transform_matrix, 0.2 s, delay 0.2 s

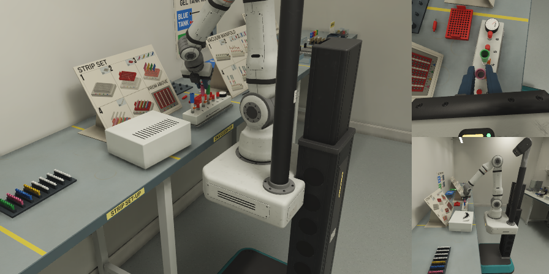R 411 -164 993, 18 -58 -79, -95 -30 0, 19. Base. Camera -444 1002 1463, 53 -73 -43, -82 -58 -2
matrix: 0.235 -0.955 0.183 0.411 -0.759 -0.298 -0.579 -0.164 0.607 -0.003 -0.795 0.993; gripper: 0.019
base: 0.000 0.000 0.000

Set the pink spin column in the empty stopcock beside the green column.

matrix: 0.235 -0.955 0.183 0.411 -0.759 -0.298 -0.579 -0.164 0.607 -0.003 -0.795 0.982; gripper: 0.016
